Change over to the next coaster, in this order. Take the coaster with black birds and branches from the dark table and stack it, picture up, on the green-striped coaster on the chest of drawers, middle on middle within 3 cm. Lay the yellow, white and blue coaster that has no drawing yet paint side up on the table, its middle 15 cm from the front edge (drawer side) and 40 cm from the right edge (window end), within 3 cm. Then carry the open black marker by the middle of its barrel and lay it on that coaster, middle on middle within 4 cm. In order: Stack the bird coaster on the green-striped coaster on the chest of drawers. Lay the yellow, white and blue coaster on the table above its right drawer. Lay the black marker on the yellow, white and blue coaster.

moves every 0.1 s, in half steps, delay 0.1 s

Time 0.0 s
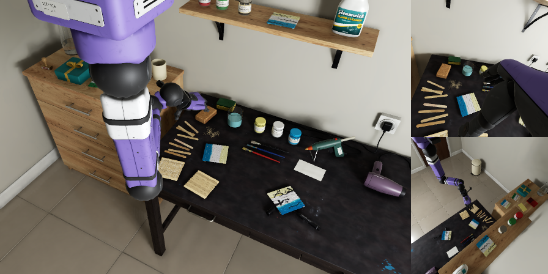C544 R485700498484594530579494561093t515490622i521603619m504605623r487605619l472601598e459678392

hold
Rt500498500i500502499
Rt500491498i500510495m500506497r500503499
Rt499482493i500519488m500514492r500507496l499506496
Rt500478487i500521485m500521486r500519487l499511492
Rt501481485i500517485m500520484r500521485l498517485
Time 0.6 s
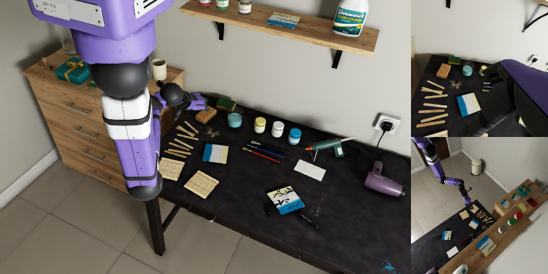C544 R485700498484594530579494561093t514478619i521617612m504614618r487610617l471604597e459678392

Rt499490490i500510489m500512489r500517487l498516484
Rt500496494m500507492r500507493
Rr500505494
Ri500500501m501500500r500501498
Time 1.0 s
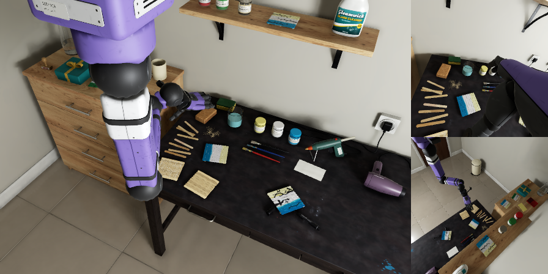C544 R485700498484594530579494561093t514464606i521630599m504631604r487629603l469622580e459678392

R512500498499502496500t500508505i500491508m500490509r500495504l501496505
R534502495501502492500t500510509i500489510m500489510r500490509
R560502493502504486500t500506506i500498501m499500500r500495505
R581506488503508479500t500514508i500494503m500498500r500495504l501496504
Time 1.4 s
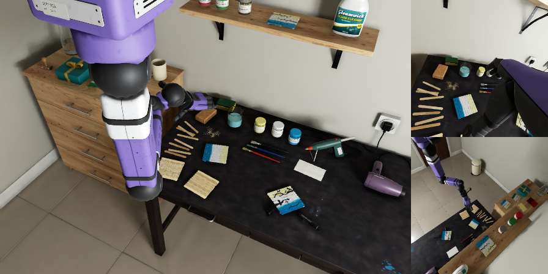C544 R490700498488594530579491561093t515470611i521622607m504622611r487624607l470619584e459678391

R593504486504510475500t500501501i500497502m500498502l501497503
R600506481506510471500t500501501i500497503m500496504
R600506479496510472500i500499502m500497503r500499501
R593506476481508479500t501509505i500498501m500499500
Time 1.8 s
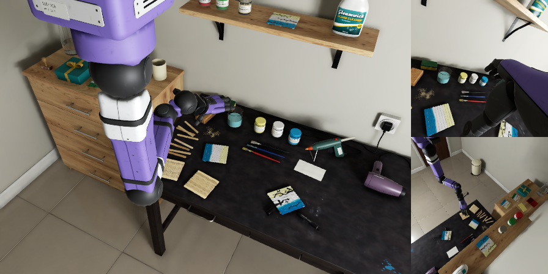C544 R510701495507594533580475555093t515474614i521620608m504622612r487621609l471616587e459678388

R591502476469508484500t500499500i500499501m500499501
R591502470464508487500t500505502i500497501m500498501
R586504467464508487500t500494497i500501500m500500501
R582504466464508487500t500496498
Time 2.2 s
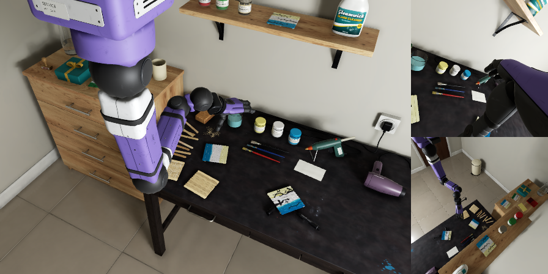C544 R529702488519597512580478556093t515478617i521617609m504620613r487621609l471615587e462677397

R578506464464508487500
R578504468464506487500
R576506468464506487500
R576504468464508487500
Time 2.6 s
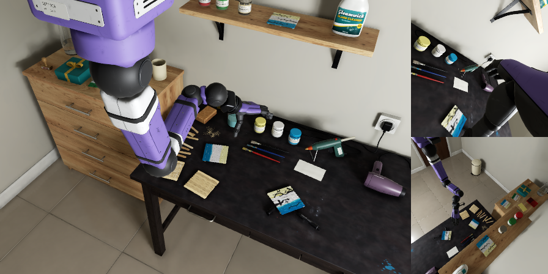C544 R546703480527595486581485557093t515474615i521619609m504621613r487621609l471615587e468675410

R576504468464508487500
R576506466464508487500
R576508466464508489500
R574506467464508489500
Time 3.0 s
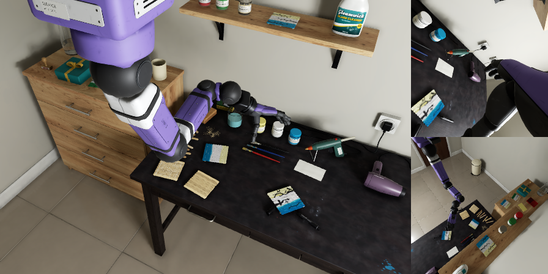C544 R561704472534586461583492555093t515474615i521619609m504621613r487621609l471615587e475670420

R574506469466506489500
R568508470468506489500
R559506475472504490500
R544504481478504491500
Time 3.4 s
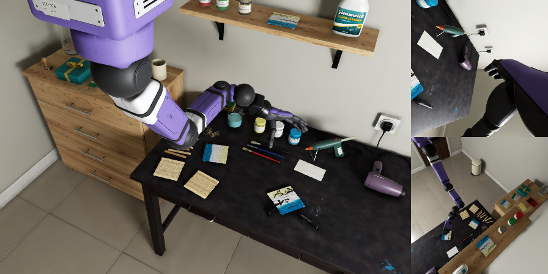C544 R576705465537572441586499551093t515474615i521619609m504621613r487621609l471615587e483665428

R525502488487502496500
R509502495
R502500500
hold
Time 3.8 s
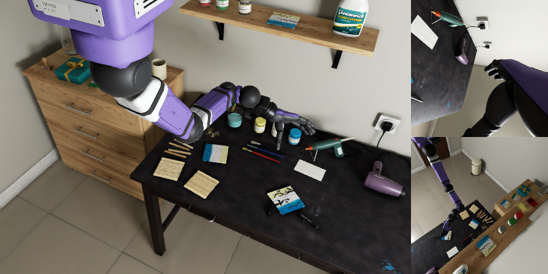C544 R581705463538566435586501550093t515474615i521619609m504621613r487621609l471615587e486662431

hold
R500502500
R500510500e498510500
R500520500e500522500
R500530500e498534500
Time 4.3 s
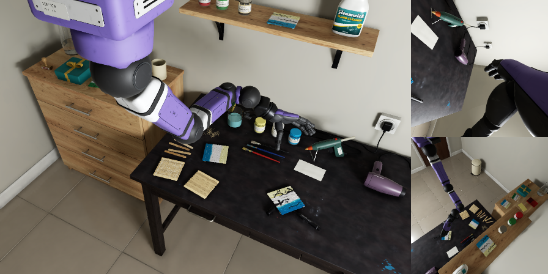C544 R581706463538566435586500551093t515474615i521619609m504621613r487621609l471615587e486663431

R500538500e500540500
R500548500e500544500
R500556500e500546498
R500554500e500546500
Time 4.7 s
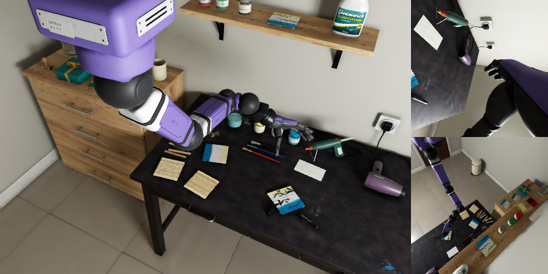C544 R581714463538566435586500551093t515474615i521619609m504621613r487621609l471615587e486670431

R500548500e498546500
R500546500e498546500
R500544500e498546500
R500544500e500546500
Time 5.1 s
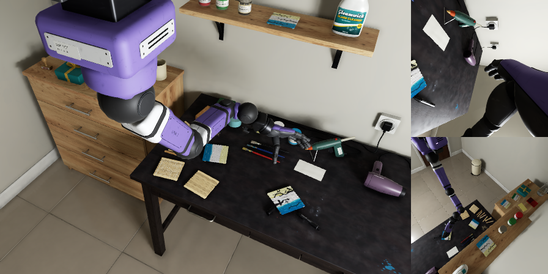C544 R581725463538566435586500551093t515474615i521619609m504621613r487621609l471615587e486680431

R500544500e500546500
R500546500e500546500
R500548500e498546500
R500548500e500546500
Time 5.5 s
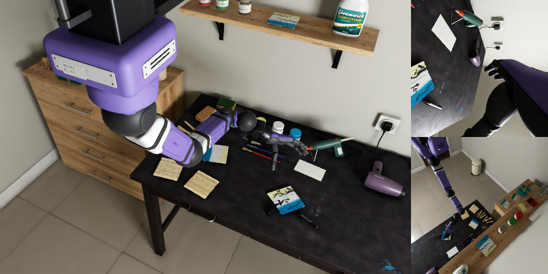C544 R581734463538566435586500551093t515474615i521619609m504621613r487621609l471615587e486689431

R500544500e500546500
R500542500e500546500
R500544500e500546500
R500546500e500546500
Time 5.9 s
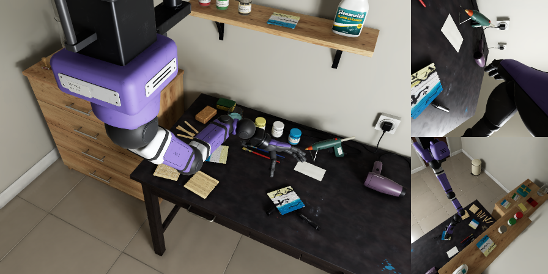C544 R581743463538566435586500551093t515474615i521619609m504621613r487621609l471615587e486699431

R500546500e500546500
R500546500e500546500
R500546500e500546500
R500546500e500546500
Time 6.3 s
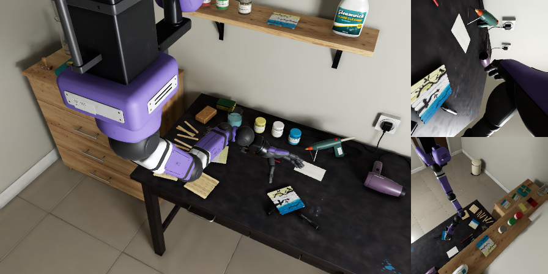C544 R581753463538566435586500551093t515474615i521619609m504621613r487621609l471615587e486708431

R500546500e500546500
R500542500e498546500
R500532500e500546500
R500522500e500534500
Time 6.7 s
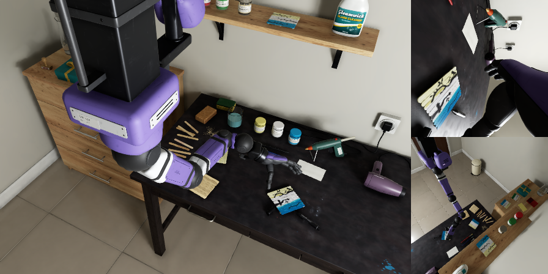C544 R581762463538566435586500551093t515474615i521619609m504621613r487621609l471615587e486718431

R500512502
R500504502
hold
hold
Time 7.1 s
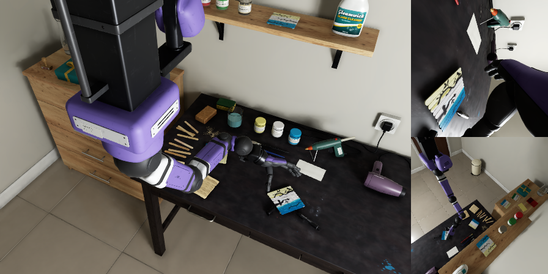C544 R581765463538566435586500551093t515474615i521619609m504621613r487621609l471615587e486722431

R502504498i500499501m500499501r500499501l500499501
R509520491502506500500t500501500m500499500
R518538483504514499500m500499500
R523552480504518499500
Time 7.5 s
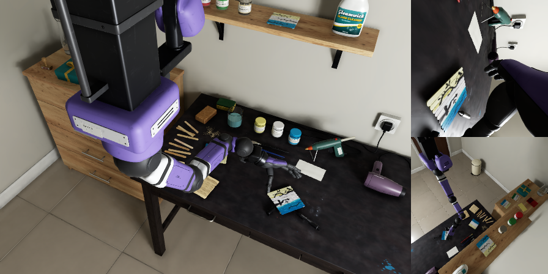C544 R582767462536566434588500548093t515474615i521618610m504620614r488620610l471615588e487721431

R524554482504518499500
R516550487504512499500
R509542493
R501538496
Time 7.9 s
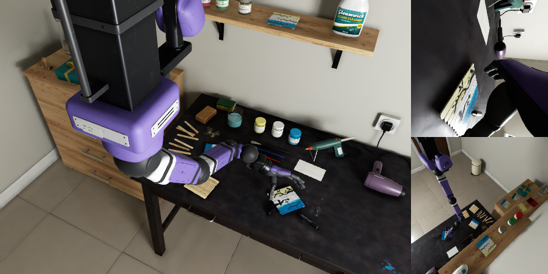C544 R586778458529568433592498539093t515475615i521618610m504620613r488620610l471615588e493716436

R500534498
R500522500
hold
hold
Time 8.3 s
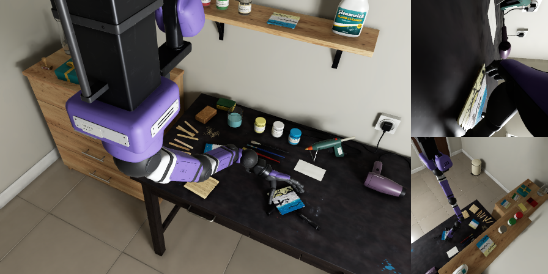C544 R586783458529568433592498539093t514475615i521618610m504620613r488620610l471615588e494715437

R500502500500500500500
hold
Rt502499500
hold
R500504500t503499500
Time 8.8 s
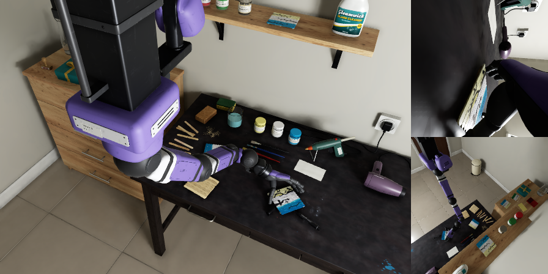C544 R586783458529568433592499539093t513475615i521618610m504620613r488620610l471615588e495714437

R498508500i501500499
hold
R498506498t505500500
Rt506501500i502500500
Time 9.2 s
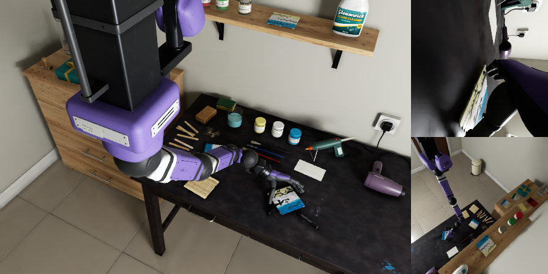C544 R586784458529568433592499539093t512475615i520619609m504620613r488620610l471615588e495714438

hold
Rt507501500
R500498498i502499501
R500490498t508499499i503499501
Rt508498499i502499502
Rt505497498i500500501
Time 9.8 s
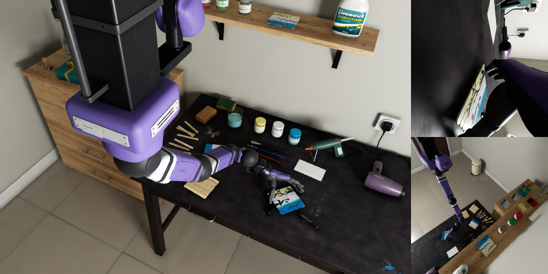C544 R586782458529568433592499539093t517478616i522618609m504620613r488620610l471615588e494715437

Ri499500500
Rt503496497
Rt500501501i499494504m500496503r500495503l501499501
Rt498505503i499495504r500495504l501498502
Ri499495504m500496504r500495504
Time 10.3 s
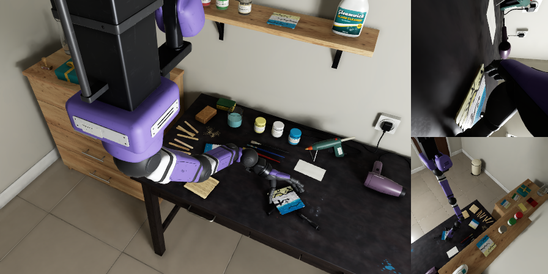C544 R586782458529568433592499539093t517478616i522617611m504619614r488619611l471614588e494715437

Rt498504501i500494504m500495503r500495503l500498502
Rt500501499i500493504m500495503r500493504l500497503
Rt500499499i500493504m500494503r500493504l500497503
R500500498t500495498i500498501m500495503l500495504
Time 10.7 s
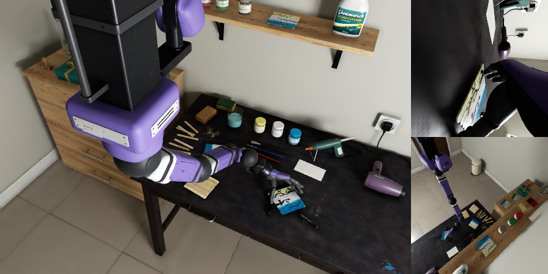C544 R586782458529568433592499539093t515481617i521611616m504613618r488612616l472612591e494715437

Rm500496503r500494502l500495503
Rm500496503r500494501l500496503
Ri501499500m500495502l500495503
Rm500494501r500495500l500496503
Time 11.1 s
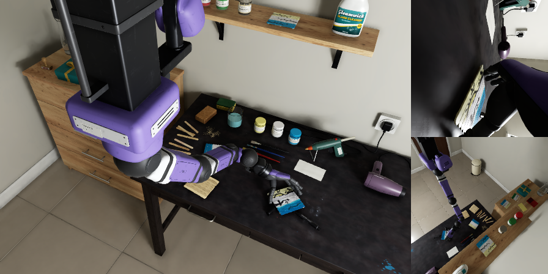C544 R586782458529568433592498539093t515476615i521610616m504607622r488604619l472606595e494715437

Rm500494500r500495500l500496503
Rr500495500l500497502
Rm500495500r500495500
Rm500495500r500495500l500498501
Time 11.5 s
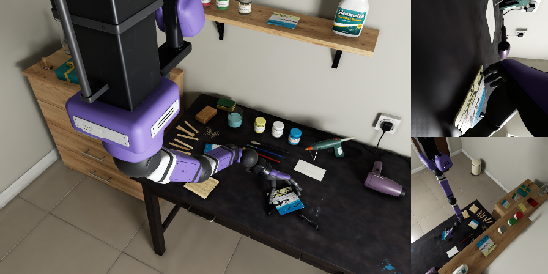C544 R586782458529568433592498539093t515476615i521609616m504601623r488597619l472601599e494715437

Rm500495500r500495500
Rm500495500r500495500
Rm500495500r500495500
Rm500495500r500495500
Rm500495500r500495500
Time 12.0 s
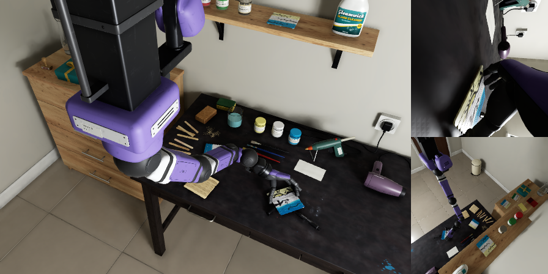C544 R586782458529568433592498539093t515476615i521609616m504595623r488590619l472600599e494715437

Rt500504501i500496501m500499500r500507500l500496502
Rt500505502i500496502
Rl500496502
Rt500502501m501495500
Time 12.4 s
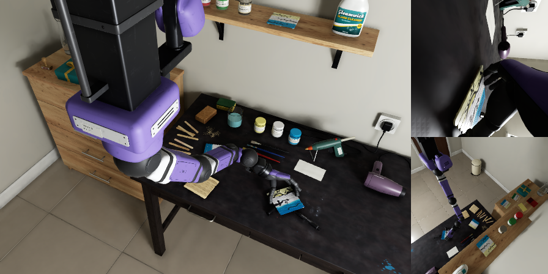C544 R586782458529568433592498539093t515478616i521607617m503595623r488593620l472597601e494715437

hold
Rm501496500
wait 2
R500504500
R500508500
R500512500
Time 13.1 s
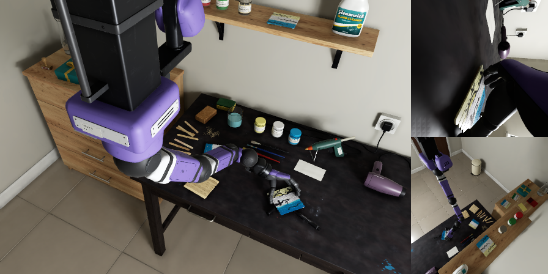C544 R586782458530568433592498539093t515479617i520608617m504596623r488596619l472595602e494715437

R500514500
R500512498
hold
R497500496t504500500i504497501m501496501
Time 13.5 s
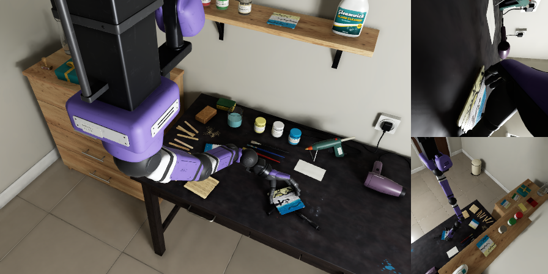C544 R586783459530568433592497538093t512479617i518608617m503596622r488596619l472595602e494714438

R497490496
R499480496
R500468498500500502500i501497501m500495500
R500446502
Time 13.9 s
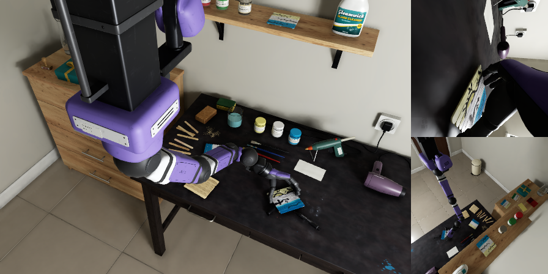C544 R586780458529568433592498539093t516479617i522607617m504596623r488596619l472595602e494716436

R495430505503498504500
R475426520502488502500t498501500i500499500
R452438533500476500500
R430456547498466500500
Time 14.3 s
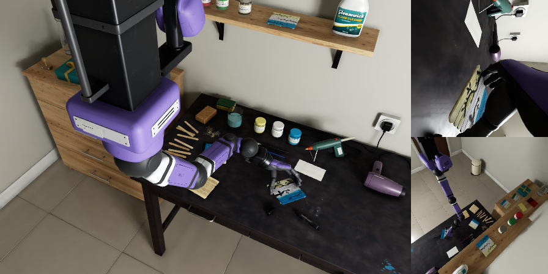C544 R583767461532569436590499544093t516479616i522606617m503595623r488596619l472595602e490719433

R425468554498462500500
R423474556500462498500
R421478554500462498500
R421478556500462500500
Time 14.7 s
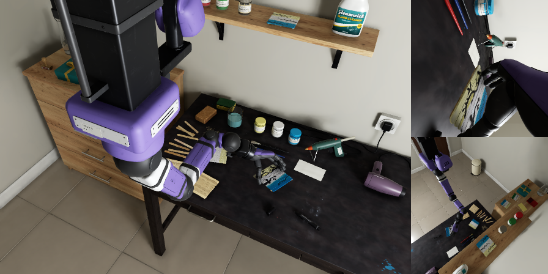C544 R568760472548569446575499566093t515479616i522606617m503595623r488596619l472595602e479727426

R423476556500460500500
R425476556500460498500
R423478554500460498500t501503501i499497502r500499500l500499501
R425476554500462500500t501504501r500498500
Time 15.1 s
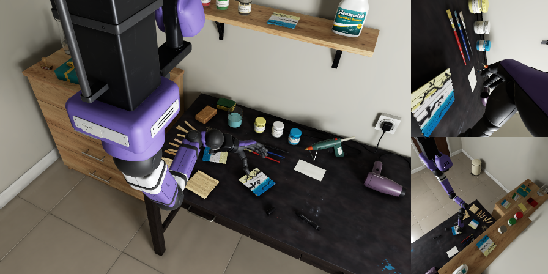C544 R553755484562568461554499584093t514479617i522605617m504591623r488596619l472595602e470731420

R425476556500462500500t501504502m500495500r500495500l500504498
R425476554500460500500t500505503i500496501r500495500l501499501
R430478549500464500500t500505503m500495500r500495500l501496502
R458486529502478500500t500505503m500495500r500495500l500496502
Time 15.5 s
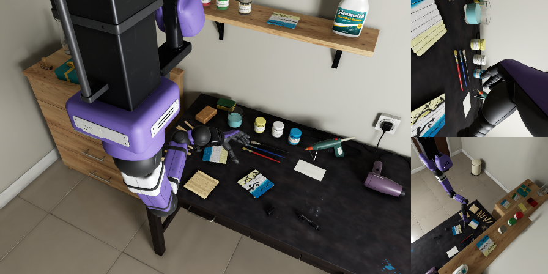C544 R537750496571568480529499596093t515485619i521601620m504587623r488591619l472595602e465733415

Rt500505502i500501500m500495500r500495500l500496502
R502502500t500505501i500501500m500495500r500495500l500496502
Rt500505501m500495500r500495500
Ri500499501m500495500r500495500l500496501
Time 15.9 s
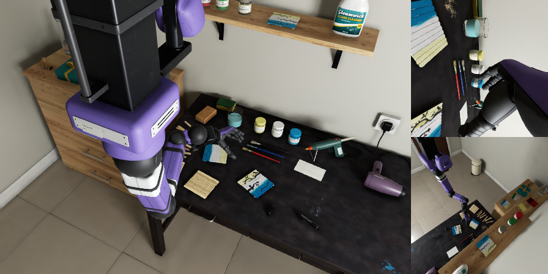C544 R534749498572568485522498597086t515491622i521601620m504581623r488585619l472589604e464734413

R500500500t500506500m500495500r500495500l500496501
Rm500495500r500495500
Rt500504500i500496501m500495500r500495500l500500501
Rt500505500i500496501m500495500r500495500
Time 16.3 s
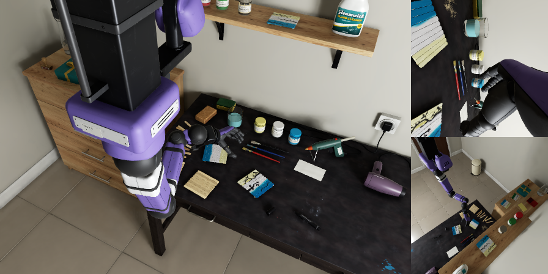C544 R534749499572568485523498597076t515497622i521600620m504575623r488579619l472585605e464734413

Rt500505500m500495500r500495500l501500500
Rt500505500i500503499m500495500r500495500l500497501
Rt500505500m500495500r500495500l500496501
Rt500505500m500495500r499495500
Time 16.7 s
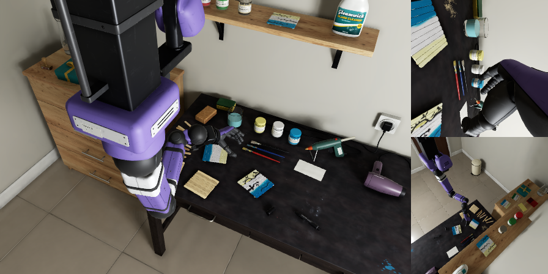C544 R534749499572568485523498597067t515502622i521598621m504569623r488573619l472584606e464734413

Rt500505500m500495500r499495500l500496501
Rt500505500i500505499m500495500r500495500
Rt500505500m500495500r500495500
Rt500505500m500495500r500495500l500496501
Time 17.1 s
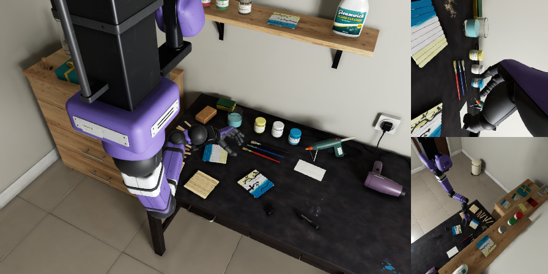C544 R534749499572568485523498597060t515508622i521602619m504563623r487567619l472580607e464734413

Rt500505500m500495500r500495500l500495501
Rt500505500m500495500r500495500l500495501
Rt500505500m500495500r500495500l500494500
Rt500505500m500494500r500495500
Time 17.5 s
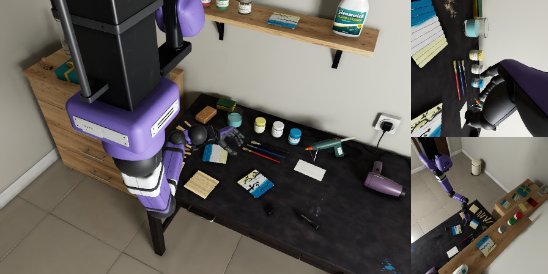C544 R534749499572568485523498597052t515514622i521605619m504557623r487561619l472575608e464734413

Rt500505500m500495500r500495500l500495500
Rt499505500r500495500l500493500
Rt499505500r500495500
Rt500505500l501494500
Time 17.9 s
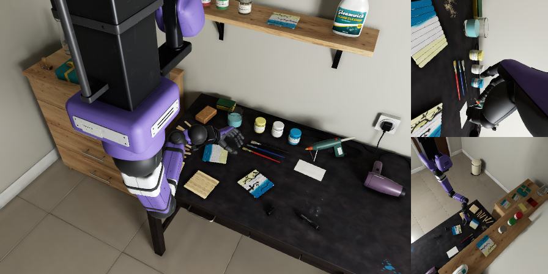C544 R534749499572568485523498597043t515520622i521605619m504552623r487555620l472567608e464734413

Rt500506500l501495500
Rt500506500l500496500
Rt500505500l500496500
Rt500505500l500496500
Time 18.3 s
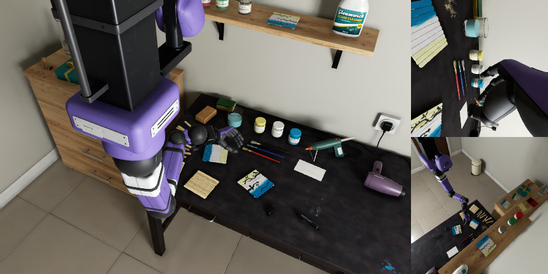C544 R534749499572568485523498597037t515526622i521605619m504551623r487552620l472561608e464734413

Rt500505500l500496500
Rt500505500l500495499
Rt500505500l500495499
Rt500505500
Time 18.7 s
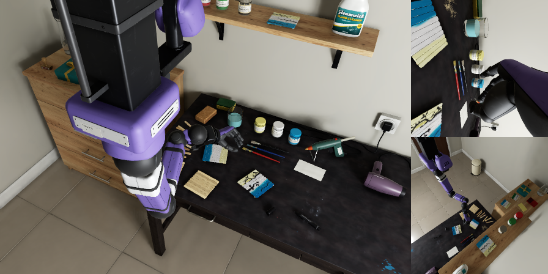C544 R534749499572568485523498597031t515532622i521605619m504551623r487552620l472556607e464734413

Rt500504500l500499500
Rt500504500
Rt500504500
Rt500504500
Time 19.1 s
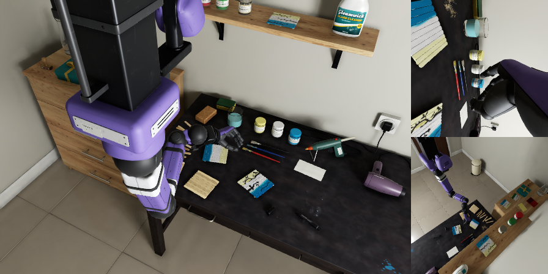C544 R534749499572568485523498597026t515537622i521605619m504551623r487552620l472554607e464734413

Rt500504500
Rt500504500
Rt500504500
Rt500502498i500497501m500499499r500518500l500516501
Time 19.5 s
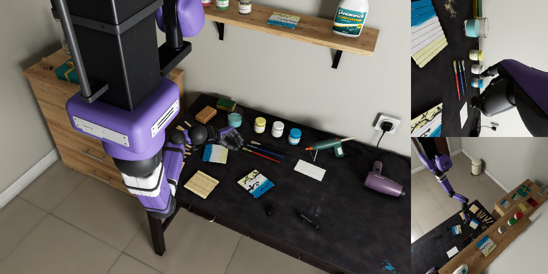C544 R534749499572568485523498597022t515542622i521605619m504551623r487552620l472554607e464734413

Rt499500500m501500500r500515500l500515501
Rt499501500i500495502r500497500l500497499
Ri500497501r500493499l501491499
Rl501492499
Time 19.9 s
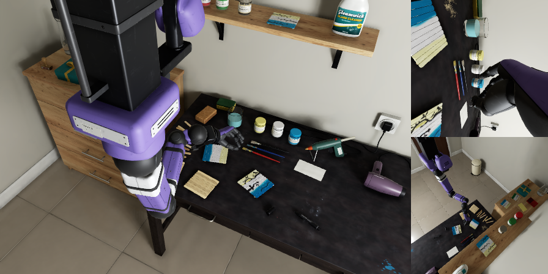C544 R534749499572568485523498597019t515543622i521601620m505552623r487560620l471561608e464734413

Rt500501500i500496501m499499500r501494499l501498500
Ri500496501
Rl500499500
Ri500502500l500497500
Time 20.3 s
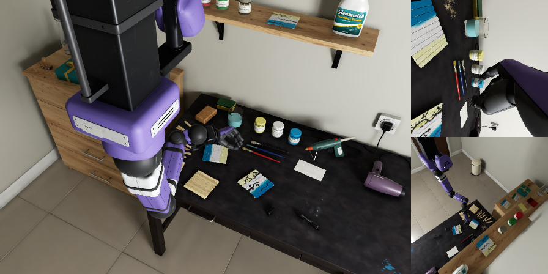C544 R534749499572568485523498597016t515543622i521597621m504551623r488552619l472556607e464734413

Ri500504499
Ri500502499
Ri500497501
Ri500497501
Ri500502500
